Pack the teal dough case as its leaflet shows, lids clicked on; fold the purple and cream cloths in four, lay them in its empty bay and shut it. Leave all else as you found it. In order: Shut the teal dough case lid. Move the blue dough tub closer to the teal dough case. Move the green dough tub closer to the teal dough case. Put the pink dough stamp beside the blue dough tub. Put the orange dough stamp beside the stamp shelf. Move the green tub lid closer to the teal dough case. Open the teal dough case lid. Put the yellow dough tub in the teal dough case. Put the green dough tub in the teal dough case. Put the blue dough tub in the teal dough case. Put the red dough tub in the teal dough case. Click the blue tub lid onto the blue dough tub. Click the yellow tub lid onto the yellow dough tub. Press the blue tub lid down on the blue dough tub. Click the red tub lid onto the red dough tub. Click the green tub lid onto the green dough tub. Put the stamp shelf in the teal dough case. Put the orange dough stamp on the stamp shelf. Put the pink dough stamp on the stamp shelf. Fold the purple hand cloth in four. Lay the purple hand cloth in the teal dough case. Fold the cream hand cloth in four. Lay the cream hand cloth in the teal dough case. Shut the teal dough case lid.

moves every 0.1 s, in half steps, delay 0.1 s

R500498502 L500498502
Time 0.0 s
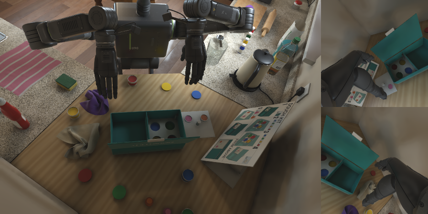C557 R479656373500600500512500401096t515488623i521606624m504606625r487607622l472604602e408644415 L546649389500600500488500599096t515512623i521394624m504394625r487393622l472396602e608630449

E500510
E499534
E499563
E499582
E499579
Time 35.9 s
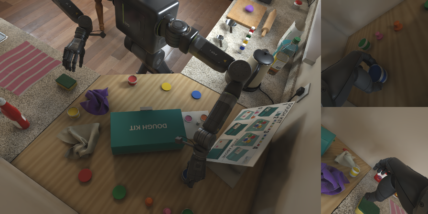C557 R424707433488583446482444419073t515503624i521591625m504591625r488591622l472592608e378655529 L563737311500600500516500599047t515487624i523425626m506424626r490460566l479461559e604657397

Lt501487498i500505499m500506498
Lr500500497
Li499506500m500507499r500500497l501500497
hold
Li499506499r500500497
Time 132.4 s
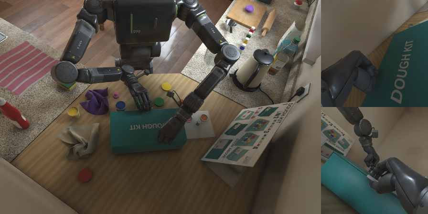C557 R515718386538558428527418449008t516539623i522562625m505561625r488557621l472560610e421684404 L529716345477594475564534569000t521456580i517452624m506456575r490460567l478461560e604670433

R500490502508500501500
R500490502
R500488502506500501500 Li499497501
R500488504506500501500
R500488504506500501500 Li499498501
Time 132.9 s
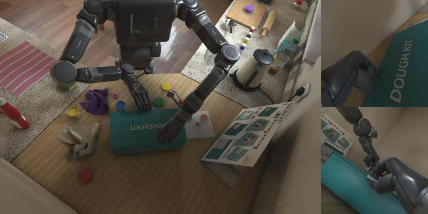C557 R515717385537560429527420446008t516539624i522562625m505561625r488557621l472560610e421683403 L529716344477594474563534569000t521456580i517451624m506456575r490460567l478461560e604670433

R499490506
R499492508504498500500
L495528507i500499500
hold
Li500498500
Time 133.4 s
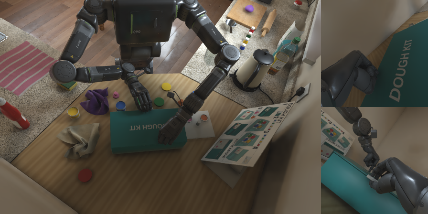C557 R515717385537562430528421445008t516539624i522562625m505561625r488557621l472560610e421682403 L530716344477594474563534569000t521456580i517451625m506456575r490460567l478461560e604670433

Li499495501
R499492510 L495530509i500501500
R499492512 L495530511
L495532511i500503499
R497494512 L497534512i500500499
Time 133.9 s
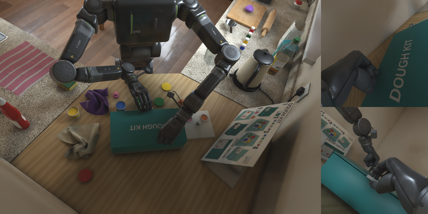C557 R515716385537562430528421445008t516539624i522562625m505561625r488557621l472560610e420682403 L529716344477594474563535569000t521456580i517451625m506456575r490460567l478461560e604670433

R497498506 L499538508i500500499
L499538510i501503499
R499498508 L499540510i501505499
R499498510 L499540512i501507498
R499498512 L496542514i501508497
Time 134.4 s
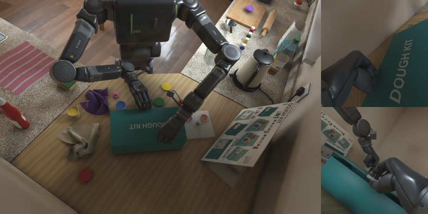C557 R514716387537561430528421445008t516539624i522562625m505561625r488557621l472560610e420682403 L529716345476594474563535569000t521456580i517452624m506456575r490460567l478461560e605670433

Li501506498
Rt502521491i499488496m500490496 Li501508497
Li502509496
hold
Li502510495
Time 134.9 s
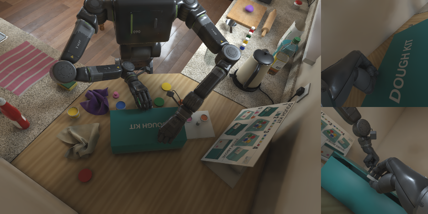C557 R514716387537561430528421445008t516539624i522563625m504561625r488557621l472560610e421683403 L529716345476593474563536569000t521456580i517453624m506456575r490460567l478461560e605670434

L496542514
R499496508 L499540512i501509496
L499536510
R500496504e502490496 L501532506
L502528504i502510495
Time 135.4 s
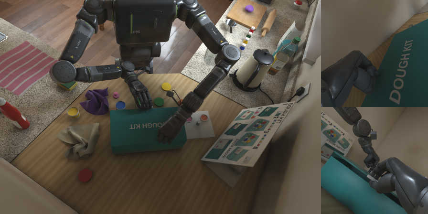C557 R514716387537561430528421445007t516539624i522563625m504561625r488557621l472560610e421682403 L529716345476594474563535569000t521456580i518454624m506456575r490460567l478461560e605670433

R500496502 L502524502i502510495
R500498500 L502520502
hold
hold
L503508506
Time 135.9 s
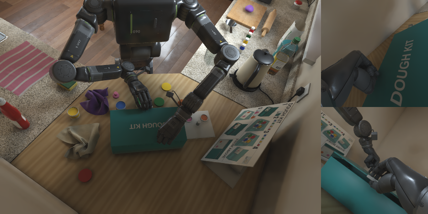C557 R514715387537561430528421445007t516539624i522562625m504560625r488557621l472560610e421681403 L528716344477594475564534569000t521456580i518456623m506456575r490460567l478461560e604669433

L503496506
L503484506
L502474504i501506497
L500474502i499496503e504484500
Rm500491496r500498499 L500486502i498490505e500490498
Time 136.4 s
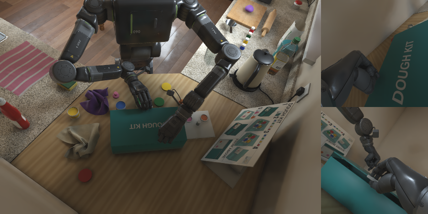C557 R515715386537561430528421445007t516539624i522562625m504560625r488556620l472560610e421681403 L529713345478595476564532570000t521456580i519464619m506456575r490460567l478461560e604668433

Li498491504e500496500
Li500497501
hold
L505494507i500498501
L516484518
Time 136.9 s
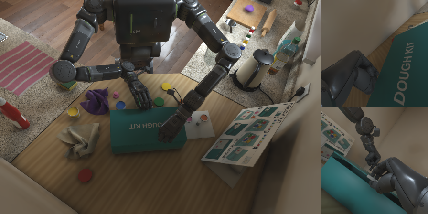C557 R515715386537561430528421445007t516539624i522562625m504560625r488557620l472560610e421681403 L529712345478595476564532570000t521456580i518455624m506456575r490460567l478461560e605666433

L533472530
L549460544i499499500
L558454553e560474550
L563452558e563472558
L561456562e559478562
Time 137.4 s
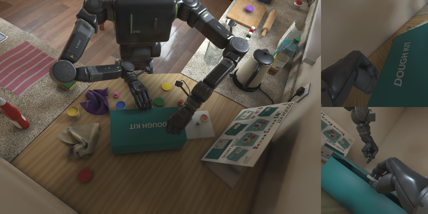C557 R515715386537561430528421445007t516539624i522562625m504560625r488557620l472560610e421681403 L539705353478595476564532570000t521456580i517453624m506456575r490460567l478461560e614663439

L561460566i500501500e555480563
L556468571504504497500
R498500502 L553480575507508493500i500500501
Rr500499500 L547484578509510491500
L544492582509510491500
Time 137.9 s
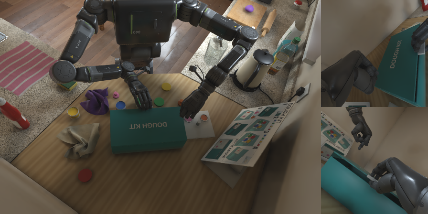C557 R515715386537561430528421445007t516539624i522562625m504560625r488557620l472560610e421682403 L553698369480596479567529569000t521456580i517453624m506456575r490460567l478461560e627658455

L542496584509510491500
L542498586509510489500
L542498586509510489500
L540498583509510491500e524484567
L542498584509510491500e522486571
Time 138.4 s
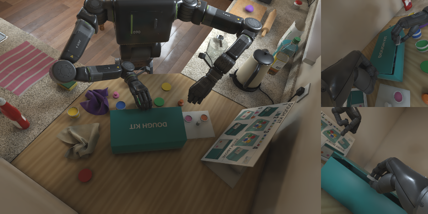C557 R515715386537561430528421445007t516539624i522562625m504560625r488557621l472560610e420682403 L564697389486598487574519565000t521456580i517453624m506456575r490460567l478461560e634657470

L540496583509510491500
L537498577509508491500
L529498562509506493500
L519498541507504495500
L508498519
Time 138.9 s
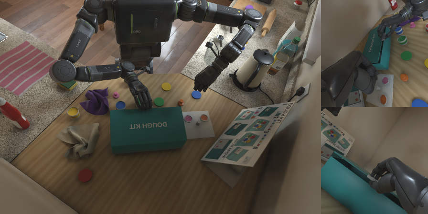C557 R515715386537561430528421445007t516539624i522562625m504560625r488557621l472560610e420681403 L573697407492599494579510561000t521456580i517453624m506456575r490460567l478461560e639655486

hold
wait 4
L496498502
hold
hold
hold
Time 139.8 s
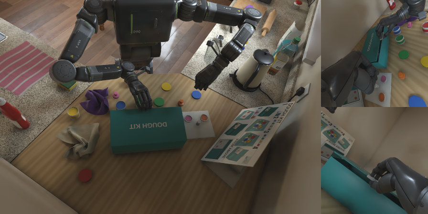C557 R515715386537561430528421445007t516539624i522562625m504560625r488557621l472560610e421681403 L573697408493600495579509561000t521456580i517453624m506456575r490460567l478461560e639655488

R498490500508502499500t501519492i499489496m500492497
R498480498514504498500t500515494i499491497m500493497
R499466494518506498500t500513496i499493498m500494498
R499458492520506498500t501511496i499494498r500499500
R499452488520506498500t501510497i499495498e497464490
R500450486518506498500t501509497i500496499m501495498e499458488
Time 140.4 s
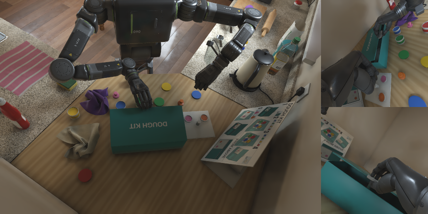C557 R515711386536567435525426437008t515538624i521562624m504560625r488557621l472560610e420679402 L573697408493600495579509561000t521456580i517453624m506456575r490460567l478461560e639655488

R500452484518506498500t501508497
R500452482518506500500i500497499m500496498 L498498500
R500454480518506500500t501508498i499496499l501499500
R501452478516506500500
R501454478516506500500t501507498i500497499m500497499
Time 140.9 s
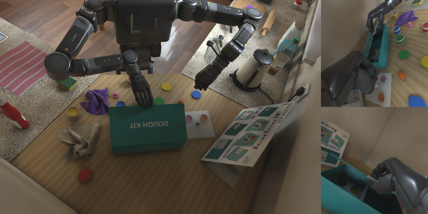C557 R515700382534576444522436426006t515539623i521561624m504559624r487557621l472560610e419670400 L573697408493600495579509561000t521456580i517453624m506456575r490460567l478461560e639655488

R501456476516506502500m500496499e503458492
R501458474516506502500e503456492
R501458472516506502500
R502460470516506502500
R502460468514506502500
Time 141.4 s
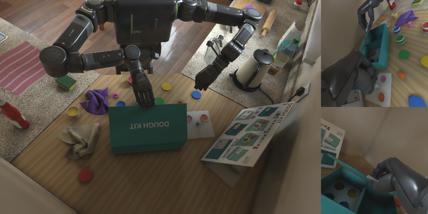C557 R516691376530583454518447417005t515539624i521560624m504559625r487557621l473559610e420661399 L573697408493600495579509561000t521456580i517453624m506456575r490460567l478461560e639655488

R502462466514506502500
R502464466514506504500
R502466466516506504500r500498499
R502468464516506504500e508470497
R503470462516506504500e511472495
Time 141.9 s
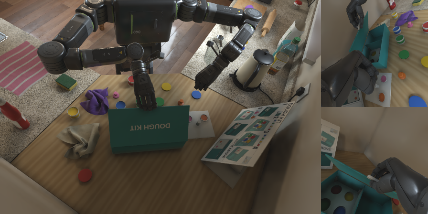C557 R517683368526589463516459410005t515540624i521560624m504559625r487558621l473559610e421655398 L573697408493600495579509561000t521456580i517453624m506456575r490460567l478461560e639655488

R503470460514504504500e512474497 Le498494500
R503472458514504504500e517478496
R501478458514504504500t502507498i500499500e519482496
R503478458515506506500
R503480456515504506500
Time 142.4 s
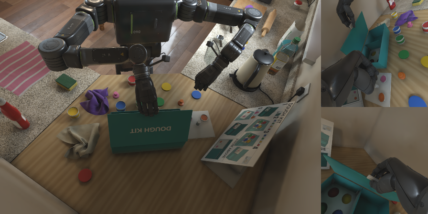C557 R518678359522594474514471405005t515539624i521559624m504558625r487558621l473559610e425649397 L573697408493600495579509561000t521456580i517453624m506456575r490460567l478461560e639654488

R503484456515504506500l500499500
R504486454514504504500
R504488454513504506500
R504490454513504506500
R504492454513504506500m501496498
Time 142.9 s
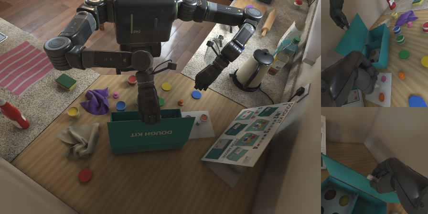C557 R520675348517597486512484402005t515539624i521559624m504558625r487558621l473558610e431646396 L573697408493600495579509561000t521456580i517453624m506456575r490460567l478461560e639654488

R504496454513504506500r501497499
R504498454513502506500
R504500454513502506500e547488496
R503502456513502506500r500496498e547490498
R505502462511500505500e544490499
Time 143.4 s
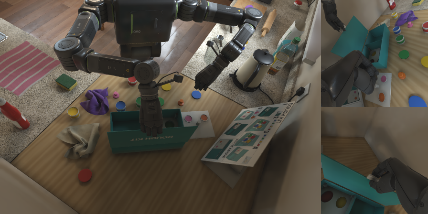C557 R521674337512599497511496401005t515539624i521559624m505559625r488559622l473558610e441644394 L573697408493600495579509561000t521456580i517453624m506456575r490460567l478461560e639654488

R502504470509500505500
R501502478506500503500
R500502484504502502500
R499500490502502502500
hold
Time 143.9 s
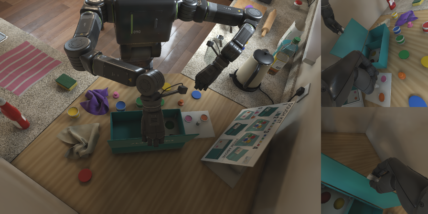C557 R522675330509599505511504401005t515539624i521559624m505558625r487559621l472558610e449643394 L573697408493600495579509561000t521456580i517453624m506456575r490460567l478461560e639654488

R498498500
R498498502500500500500
hold
Ri499500500
hold
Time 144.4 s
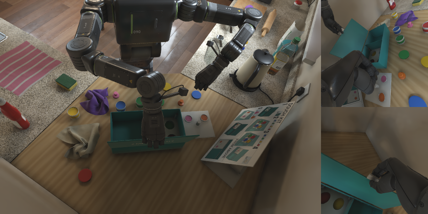C557 R522676329508599506511505401005t515539624i521559624m505559625r487559621l472558610e450643394 L573697408493600495579509561000t521456580i517453624m506456575r490460567l478461560e639654488

hold
Rl501499499
hold
R500496502t501507498
Ri501500500
hold
Ri500498500l501500500
hold
Rt501503499i500499500m500498499r500498499
Rt500501500i500501500m500500501r500500501l500499500
Rt500499500i500502500m500501500r500501500l500501500
R498498504t500498500i500502500m500502500r500502500l500502500
Rt500498500i500503500m500502499r500502499l500503500
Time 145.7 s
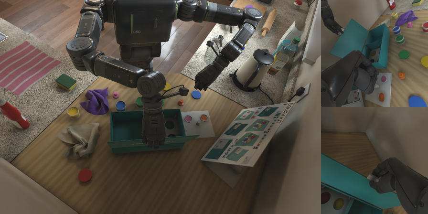C557 R522675329508599506511505401007t515538624i521561624m504560626r487560622l472559609e451643394 L573697408493600495579509561000t521456580i517453624m506456575r490460567l478461560e639654488

Rt500497500i500503500m500503500r500503500l501503500
Rt500489500i500510500m500508500r500508500l501510500
Rt500486500i500512501m500510500r501510500l501513500
Ri500508501l502513499
Ri500502500l501506500
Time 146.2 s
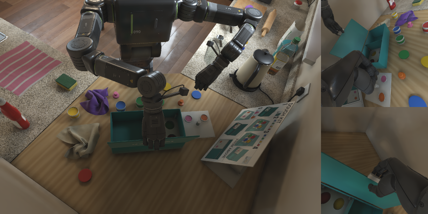C557 R522676329508599506510505401030t515526624i521572625m504570625r487570622l472572609e451643394 L573697408493600495579509561000t521456580i517453624m506456575r490460567l478461560e639654488

Ri500498500l500501500
hold
hold
Rt500499500
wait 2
R498488502t500498500i500502500m500502500r500502500l500501500
R498478500t500497500i500504500m500503500r500503500l500503500
R498464498t501496500i500504500m500504500r500504500l500504500
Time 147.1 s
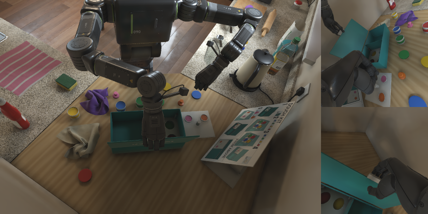C557 R522675329508599506510505401037t514521624i521573625m504573625r488573622l472575609e451643394 L573697408493600495579509561000t521456580i517453624m506456575r490460567l478461560e639654488

R496458498
R494458501t500495500i500504500m500505500r500505500l500505500
R489464509t500497500i500502500m500502500r500503500l500502500
R477474525498496502500t500494500i500506500m500505500r500506500l500505500
R463482540495494505500t500498500i500502500m500502500r500502500l500502500
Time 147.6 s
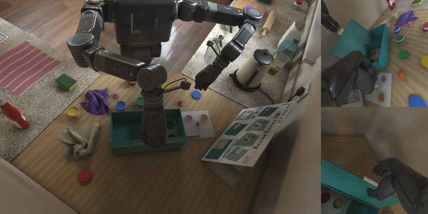C557 R521666329508600506510505401048t515515624i521578625m504578625r488579622l472581609e452639395 L573697408493600495579509561000t521456580i517453624m506456575r490460567l478461560e639654488

R451494556495490507500t500494500i500506500m500506500r500506500l501504500 L496498502
R446502564495490507500t500498500i500502500m500502500r500501500l500502500e423500505
R444510566495490505500t500493500i500507500m500507500r500506500l500507500e418506508
R444514564495490505500t500498500i500502500m500502500r500501500l500502500e420506512
R440522563497486506500t500494500i500506500m500506500r500506500l500504499e417514516
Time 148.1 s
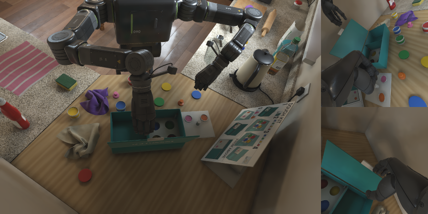C557 R510666342503600501518501402062t515509624i521585625m504586625r488586622l472589609e436639396 L573697408493600495579509560000t521456580i517453624m506456575r490460567l478461560e639654488

R436530561497482506500t500498500i500501500m500501500r500502500l500501500
R431540558500478502500t500495500i500505500m500505500r500505500l501503500
R427548556500476500500t500498500i500502500m500502500r500502500l501500500
R425554553502474500500t500496500i500504500m500504500r500504500l500503499
R427556554502474500500t500498500i500501500m500502500r500502500
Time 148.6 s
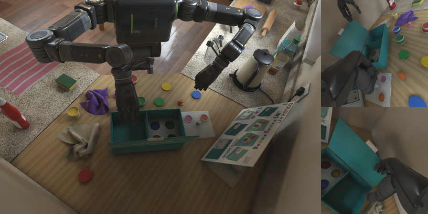C557 R495675356500600499533499406072t515504624i521590625m504590625r488591622l473589609e415644401 L573697408493600495579509561000t521456580i517453624m506456575r490460567l478461560e639654488

R427556552502474500500t500496500i500503500m500503500r500503500l499506498
R429554550500474500500t500498500i500502500
R441544541500478500500t500498500i500502500m500502500r500502500l500502499
R456532531500484500500
R476518517i500501500
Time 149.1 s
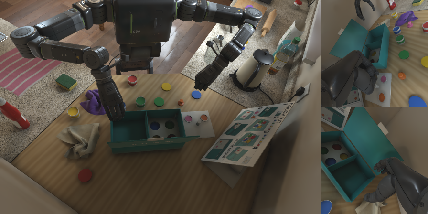C557 R479688366500600499551500414079t515500624i521593626m504594625r487594622l472594607e394653413 L573697408493600495579509561000t521456580i517453624m506456575r490460567l478461560e639654488

hold
R500500502
hold
hold
hold
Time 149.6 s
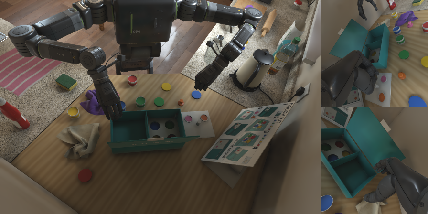C557 R477690368500600500553500415080t515500624i521594626m504594625r487594622l473593608e391654416 L573697408493600495579509561000t521456580i517453624m506456575r490460567l478461560e639654488

hold
Rt500498500i500502500m500501500r500499500
R500498502500498500500t500495500i501506500m500504500r500483498l500495502
Rt500491500i502508500m501508500r501455480l503468500
Rt500491499i502507499m502510500r502452459l507447479
R498498502i502505499m502508500r503468450l506455455
Ri501503499r501489470l503481457
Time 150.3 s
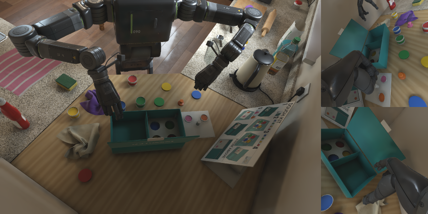C557 R478690368500600500554500416096t515490624i523603625m505602626r488550601l476558606e391654416 L573697408493600495579509561000t521456580i517453624m506456575r490460567l478461560e639654488

Rr501498489l499499474
Rr500500498l500501493
Rr500500498l501500498
Rr500500498l501500498
Rr500500498l500501498
Rr500500498
Rr500500498
